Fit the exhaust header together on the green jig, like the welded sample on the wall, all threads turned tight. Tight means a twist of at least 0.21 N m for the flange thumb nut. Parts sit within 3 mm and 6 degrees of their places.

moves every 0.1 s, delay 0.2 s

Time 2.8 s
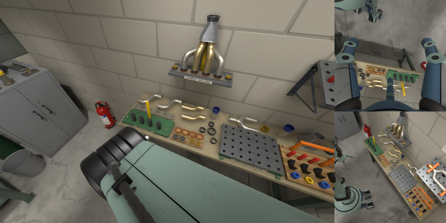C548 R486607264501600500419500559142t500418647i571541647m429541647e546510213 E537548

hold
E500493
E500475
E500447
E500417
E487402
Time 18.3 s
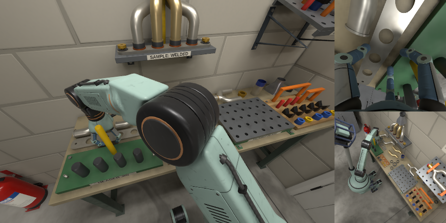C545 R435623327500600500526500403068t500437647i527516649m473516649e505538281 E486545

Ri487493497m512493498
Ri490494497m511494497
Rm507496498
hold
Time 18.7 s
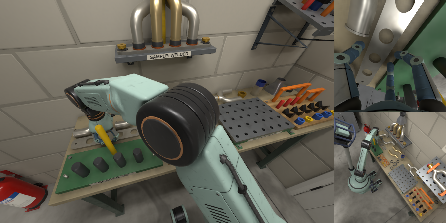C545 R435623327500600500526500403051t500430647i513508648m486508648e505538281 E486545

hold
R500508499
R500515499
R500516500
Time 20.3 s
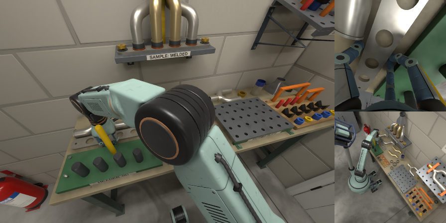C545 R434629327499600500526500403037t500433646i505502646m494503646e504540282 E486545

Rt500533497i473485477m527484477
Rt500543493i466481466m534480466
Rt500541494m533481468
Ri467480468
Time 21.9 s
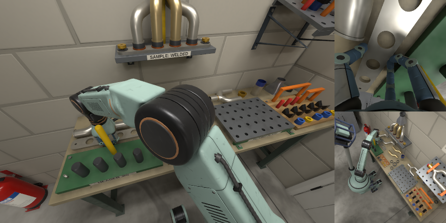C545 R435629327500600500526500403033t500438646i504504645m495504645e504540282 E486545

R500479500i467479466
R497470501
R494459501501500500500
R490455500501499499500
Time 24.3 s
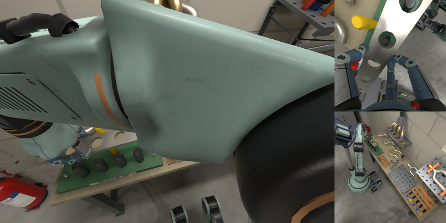C545 R442587288500599510530510405034t500440646i504505646m495505646e528517260 E486545

R512524507500501501500
R507516504501501501500
R503508501
R501501500
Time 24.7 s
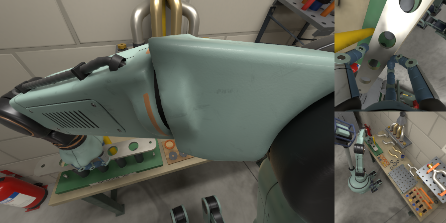C545 R448601291498600508527508404034t500440646i504505646m495505646e530516261 E486545

hold
hold
hold
hold
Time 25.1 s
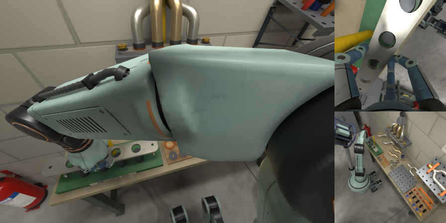C545 R449603291498600508527509404034t500440646i504505646m495505646e530516261 E486545

hold
hold
R500498500
R500501500501500500500
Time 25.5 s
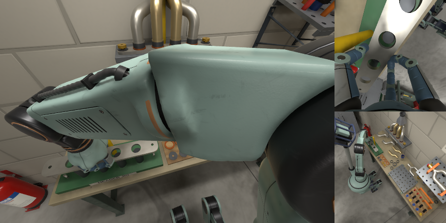C545 R449603291498600508527509404034t500440646i504505646m495505646e530516261 E486545

R500505500500500499500
R500507500500500499500
R500507500
R500505499501500500500
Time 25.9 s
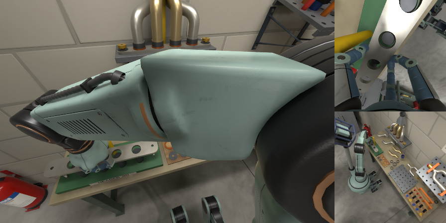C545 R448606291499600507527507404034t500440646i504505646m495505646e528517262 E486545

R501504499
R500505500
R500507500501500500500
R500509500
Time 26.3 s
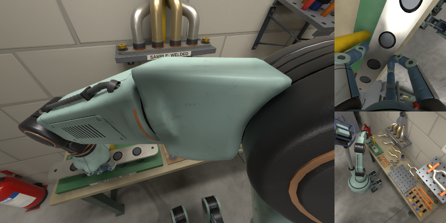C545 R448610291499600507527507404034t500440646i504505646m495505646e527518262 E486545

R500511500
R501512500
R501511500500500500500
R500508500
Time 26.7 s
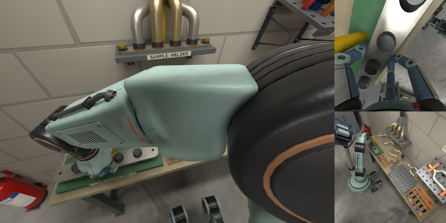C545 R448617291500600507527507404034t500440646i504505646m495505646e525519263 E486545

R500506500
R500505500
R500506500
R500505500
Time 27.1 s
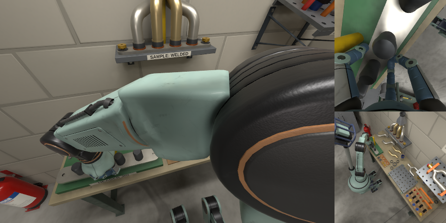C545 R448621291500600506527505404034t500440646i504505646m495505646e523520264 E486545

R500503500
R500500500
hold
hold
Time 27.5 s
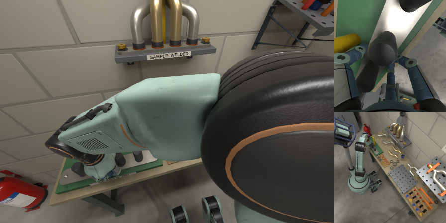C545 R448624291500600506527505404034t500440646i504505646m495505646e522521265 E486545

R500503500500500500500t500493500i497495495m504496495
Rt500490499i509503500m491503500
Rt500489499i509503500m491504500
Rt500494499i510504501m489505502
Rt500501499i511503500m488505501
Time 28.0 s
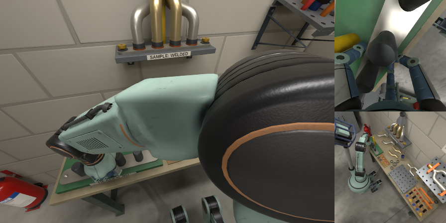C545 R448624291500600505527505404044t500431646i508506644m491506644e521521265 E486545

Rt500506499i511503500m487505501
Rt500509499i512504501m486505502
Rt500508500i514508503m483508504
Rt500505501i516512504m481511505
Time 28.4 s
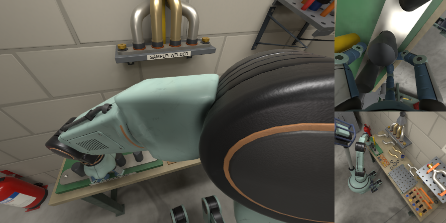C545 R448624291500600506527506404055t500437645i520509644m481510644e521521265 E486545

Rt500501501i514513504m484510504
hold
Rt500495500i491495500m508497501
R501504500t500510500i499498500m501500500
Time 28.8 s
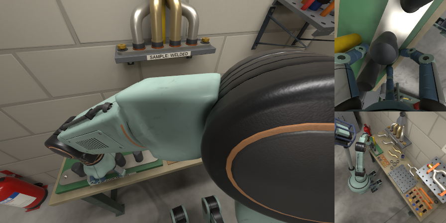C545 R448623291499600506527506404072t500440646i531519647m469517647e522520265 E486545

R501500499t500517500
R502493499t500511500
R502480497t500507500i490494497m510495497
R502470496t500503500i492495497m508496497
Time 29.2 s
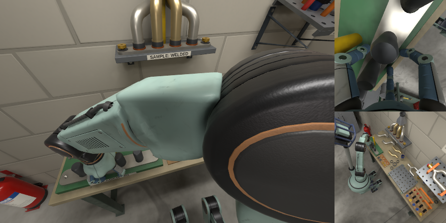C545 R448622291500600506527506404063t500450647i530517647m470517647e523520264 E486545

R505463496t500504499i492496497m508496497
R510462497t500511500i507504502m493504502
R523469503500502500500t500512500
R537478510500503501500t500505500i500500499m501500500
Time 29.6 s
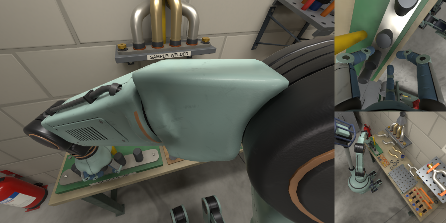C545 R451607290500600506527506404048t500456646i522513645m477513644e529517262 E486545

R545488518499504501500t500514496i482490492m518489492
R547495525498504500500t500503500i503502500m497502500
R546501530498504499500
R545506531499504499500i512507504m488507504
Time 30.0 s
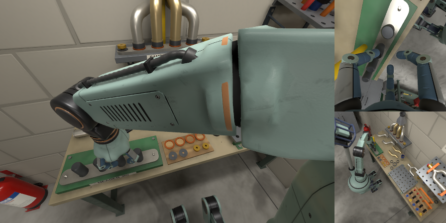C545 R469601297498600504521505402032t500469644i518510643m482510642e544513257 E486545

R544510532499504499500
R543513531499504499500
R543517532499505499500
R540520530499505499500
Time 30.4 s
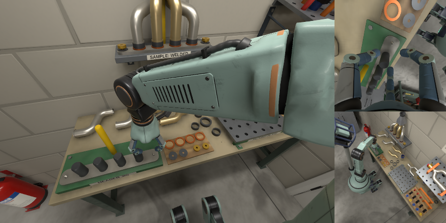C545 R488605311499600502515502401052t500466646i530517646m471517646e549512254 E486545

R533525525499504499500
R524529520
R513524511501501499500
R504516503
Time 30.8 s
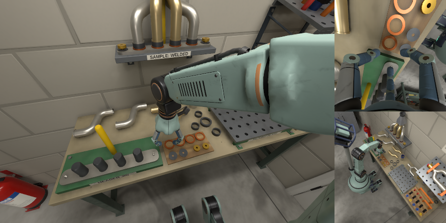C545 R502615322499600500510500400053t500466646i530517646m470517646e546513258 E486545

R500508500
hold
hold
hold
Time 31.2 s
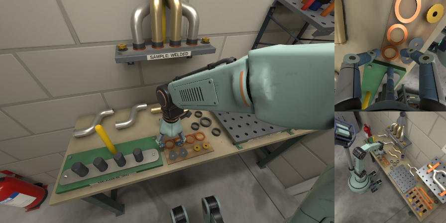C545 R504619322500600501509501400053t500466646i530517646m470517646e545513259 E486545

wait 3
R500506500
R499512500
R499514500
R499513499
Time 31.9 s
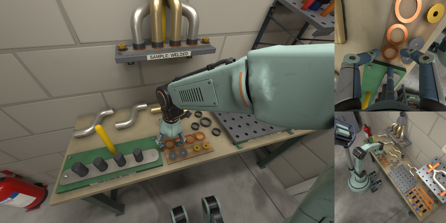C545 R503621322500600501509501400053t500466646i530517646m470517646e545514261 E486545

R499508500
R500503500
hold
hold
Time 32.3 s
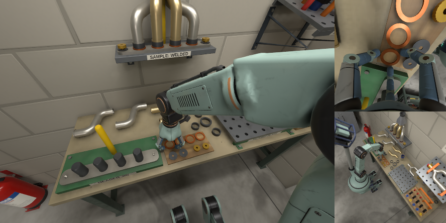C545 R503625322500600501509501400053t500466646i530517646m470517646e544514262 E486545

Rt500504500i496498500m504498500
hold
Rt500504500i496498500m504498500
Rt500504500i496498500m504498500
Rt500504500i496498500m504498500
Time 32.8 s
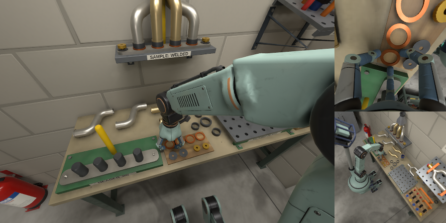C545 R503625322500600501509501400046t500469646i527515646m473515646e544514262 E486545

Rt500501500i499499500m501499500
Rt500503499i495497498m505497498
Rt500506498i490494496m509494496
Rt500508497i489493495m511494495
Rt500506498i493496497m507496497
Rt500504499i495497499m505498499
Ri496498499m503498500
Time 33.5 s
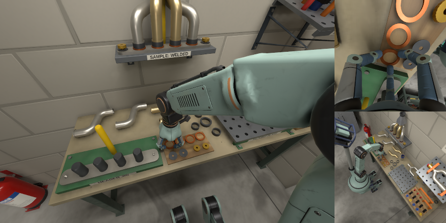C545 R503625322500600501509501400038t500472646i523513646m477513645e544514262 E486545

Rt500501500i496498499m504498499
R500502500t500502499i495497498m505497498
R500497500t500503499i494496498m506497498
R499491500499502500500t500503499i493496497m507496497
R495480497500510500500
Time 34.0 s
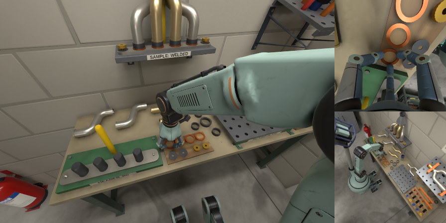C545 R503625322500600501509501400032t500476645i521512645m479512645e544514262 E486545

R490473494500519500500
R485476492500526500500
R483482491500531500500
R482485490500533500500
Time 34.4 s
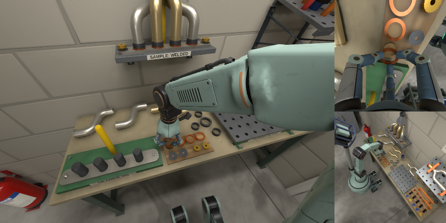C545 R500616320500600501489501401032t500475645i521511645m479511645e546513258 E486545

R482486490500534500500
R481487490499534500500
R480487489499533501500
R480488489500534501500
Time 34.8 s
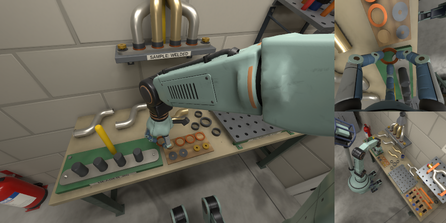C545 R492609316501600501442501418032t500475645i521511645m479511645e546512257 E486545

R481489489500534500500
R480490489499534500500
R480492489499534500500
R481493489500534500500
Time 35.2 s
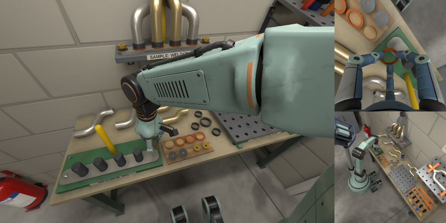C545 R484604311501600501410501457032t500475645i521511645m479511645e545513258 E486545

R481495489500533500500
R482500490500531501500
R485506492500527501500
R491509495500516500500
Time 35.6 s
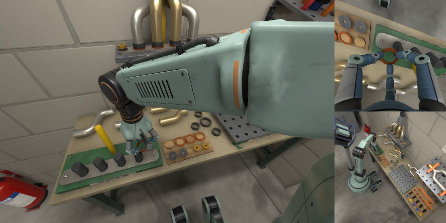C545 R475601306502600501400502506032t500475645i521511645m479511645e542513259 E486545

R497510498
R500507499
hold
hold
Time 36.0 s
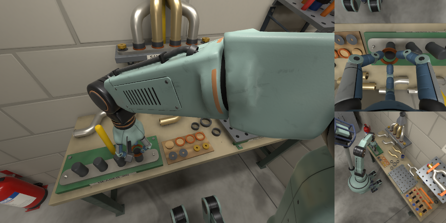C545 R472605304502600501403502526032t500475645i521511645m479511645e540514260 E486545

hold
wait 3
R499502501
R497504502
R497507502499500499500
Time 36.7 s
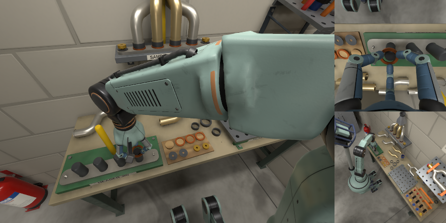C545 R472606305501600501403501525032t500475645i521511645m479511645e540514261 E486545

R499510501
R500516501
R500521500
R499525501m506497498
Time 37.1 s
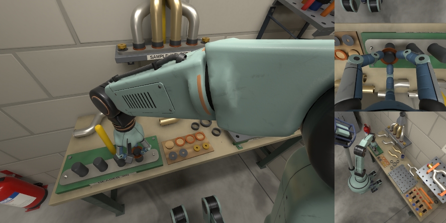C545 R471610305503600500403503525032t500475645i521511645m480511645e538515262 E486545

R499526501i493498498
R499520501
R500513500
R500507500
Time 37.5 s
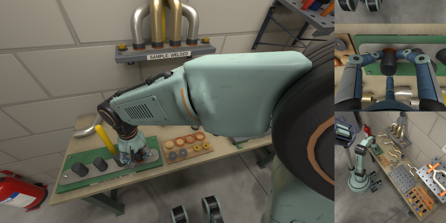C545 R471620305502600500403503525032t500474645i521511645m480510645e534517265 E486545

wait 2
Rt500503499i495497498m504498498
Rt500499500i501500500m499502500
Rt500494501i507504501m492505501
Rt500492502i509505502m490506502
Rt500491502i509506502m491505502
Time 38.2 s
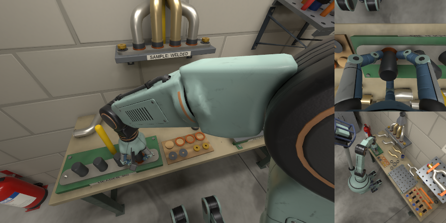C545 R471621305502600500403502525033t500474645i521512644m480511644e534517265 E486545

Rt500491502i505503501
R500502500t500492501m498501500
Rt500498500
Ri504502502
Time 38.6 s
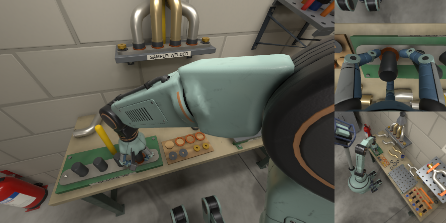C545 R471621305502600500403502525051t500465647i527516645m470517646e534517265 E486545

Rt500503500i499500501m503498500
Rt500507498i495497499m508496498
Rt500510497i490495497m512493496
Rt500500501i503502501m497502500
Rt500496502i507504503m493504502
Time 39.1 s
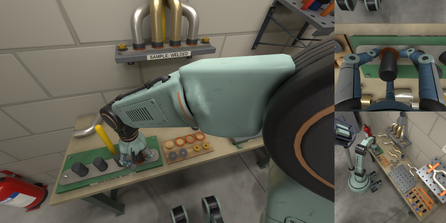C545 R471622305502600499403502525044t500468646i525515645m475515645e534517265 E486545

Ri509505503
R500498500t500496501i509505502
R500493500t500496501i509505503
R499484499t500499500i506503501
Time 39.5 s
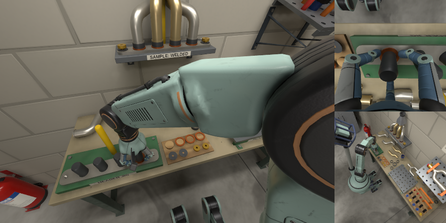C545 R471621305502600500403502525049t500466647i527515646m471517646e534517265 E486545

R500474499i499499499
R502467500t500501499i497498499
R505464502500501500500
R516472506500502501500i498499500
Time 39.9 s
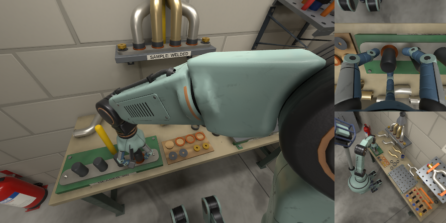C545 R471613305502600500403502525056t500464647i533519647m470517646e538515262 E486545

R529484512500503501500
R539495517500504501500
R543503521500505500500
R545509522500505500500
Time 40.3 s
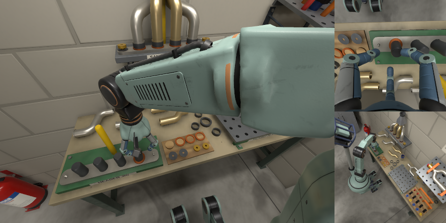C545 R480603309501600500404501529054t500465646i530517647m470517646e546513257 E486545

R546513522501505500500
R545514522501505499500
R545515522501506499500
R539518519501505500500
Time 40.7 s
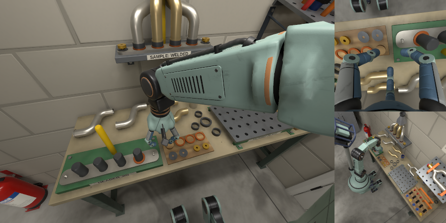C545 R500607318500600500407500536054t500465646i530517647m470517646e549512254 E486545

R529522514501503500500
R517522508500502499500
R506517503
R501510500
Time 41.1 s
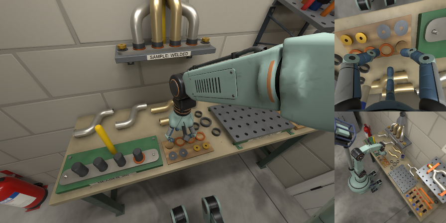C545 R515615326499600500409499542054t500465646i530517647m470517646e547512256 E486545

hold
hold
hold
hold
